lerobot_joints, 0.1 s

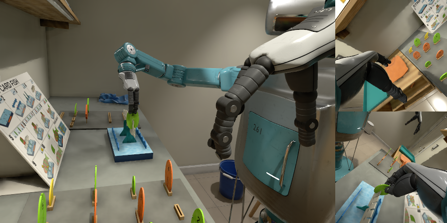R joints 86 56 -58 85 115 -90 -57, 512 -280 182, -4 5 -100, 3 100 5, 0, tips 14 38 125, 24 52 126, 6 54 126. L joints -14 113 58 124 95 -79 54, 450 289 317, 0 0 -100, -100 0 0, 96, tips 15 12 123, 21 -106 124, 4 -106 125. Torso joints 224. Base. Camera 623 459 399, -30 -91 -28, -95 29 9
{"right_j1.pos": 86.4, "right_j2.pos": 56.2, "right_j3.pos": -57.6, "right_j4.pos": 84.6, "right_j5.pos": 115.3, "right_j6.pos": -90.3, "right_j7.pos": -56.9, "right_grip.pos": 0, "right_thumb_x.pos": 14.5, "right_thumb_y.pos": 38.4, "right_thumb_z.pos": 124.7, "right_index_x.pos": 23.7, "right_index_y.pos": 52.2, "right_index_z.pos": 126.0, "right_middle_x.pos": 6.1, "right_middle_y.pos": 54.2, "right_middle_z.pos": 125.5, "left_j1.pos": -14.1, "left_j2.pos": 113.3, "left_j3.pos": 58.1, "left_j4.pos": 124.0, "left_j5.pos": 95.2, "left_j6.pos": -78.7, "left_j7.pos": 54.1, "left_grip.pos": 100, "left_thumb_x.pos": 15.1, "left_thumb_y.pos": 12.0, "left_thumb_z.pos": 123.1, "left_index_x.pos": 21.2, "left_index_y.pos": -105.7, "left_index_z.pos": 124.2, "left_middle_x.pos": 4.1, "left_middle_y.pos": -106.2, "left_middle_z.pos": 125.3, "t1.pos": 224.0, "forward.pos": 0.0, "left.pos": 0.0, "turn_left.pos": 0.0}

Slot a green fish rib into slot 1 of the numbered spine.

{"right_j1.pos": 86.6, "right_j2.pos": 55.2, "right_j3.pos": -58.0, "right_j4.pos": 83.1, "right_j5.pos": 115.1, "right_j6.pos": -91.2, "right_j7.pos": -56.6, "right_grip.pos": 0, "right_thumb_x.pos": 15.0, "right_thumb_y.pos": 42.7, "right_thumb_z.pos": 123.5, "right_index_x.pos": 23.0, "right_index_y.pos": 49.4, "right_index_z.pos": 125.0, "right_middle_x.pos": 6.3, "right_middle_y.pos": 52.5, "right_middle_z.pos": 124.8, "left_j1.pos": -14.1, "left_j2.pos": 113.3, "left_j3.pos": 58.1, "left_j4.pos": 124.0, "left_j5.pos": 95.2, "left_j6.pos": -78.7, "left_j7.pos": 54.0, "left_grip.pos": 100, "left_thumb_x.pos": 15.1, "left_thumb_y.pos": 12.0, "left_thumb_z.pos": 123.1, "left_index_x.pos": 21.2, "left_index_y.pos": -105.7, "left_index_z.pos": 124.2, "left_middle_x.pos": 4.1, "left_middle_y.pos": -106.2, "left_middle_z.pos": 125.3, "t1.pos": 224.0, "forward.pos": -0.2, "left.pos": -0.1, "turn_left.pos": 0.0}
